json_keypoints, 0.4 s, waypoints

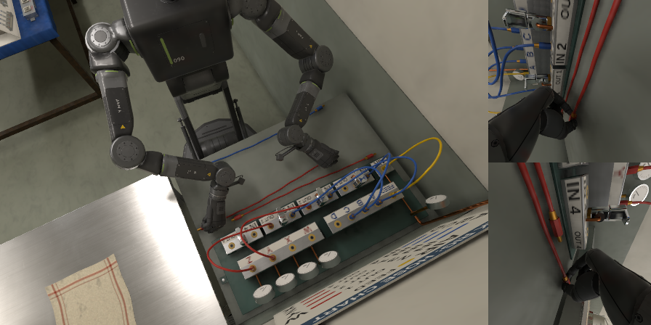R 534 -155 14, 5 -72 -69, 100 6 0, 0, tips 15 36 124, 16 58 126, 6 44 70, -10 40 62, -21 39 56. L 449 377 13, -15 70 -70, -98 -21 0, 0, tips 15 -37 124, 16 -60 126, 6 -44 71, -10 -40 63, -21 -39 56. Base. Camera 775 -21 1076, -37 7 -93, 34 94 -7
{"right": {"points": [528.0, -68.4, 96.3, 523.7, -155.8, 13.5, 543.9, -154.5, 13.6], "thumb": [15.0, 35.7, 124.3], "index": [16.2, 58.1, 126.1], "middle": [6.4, 43.6, 69.9], "ring": [-9.5, 40.2, 62.2], "little": [-20.7, 39.3, 56.0]}, "left": {"points": [466.8, 293.1, 96.7, 439.5, 375.3, 13.1, 459.1, 379.5, 13.2], "thumb": [14.8, -36.9, 123.9], "index": [15.9, -59.5, 125.8], "middle": [6.3, -43.8, 70.7], "ring": [-9.7, -40.1, 62.6], "little": [-20.7, -39.3, 56.3]}, "base": [0.0, 0.0, 0.000]}

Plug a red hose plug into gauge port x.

{"right": {"points": [527.6, -67.7, 94.8, 522.9, -154.9, 11.8, 542.9, -153.6, 11.8], "thumb": [18.0, 61.3, 113.6], "index": [20.6, 31.0, 113.4], "middle": [6.5, 43.8, 63.2], "ring": [-9.5, 41.1, 57.3], "little": [-21.2, 40.6, 51.4]}, "left": {"points": [466.5, 294.8, 96.1, 438.9, 375.7, 11.3, 458.8, 380.0, 11.4], "thumb": [18.0, -61.3, 113.5], "index": [20.4, -33.2, 114.2], "middle": [6.4, -43.9, 65.3], "ring": [-9.7, -40.9, 57.4], "little": [-21.0, -40.4, 52.7]}, "base": [0.5, 0.7, 0.000]}
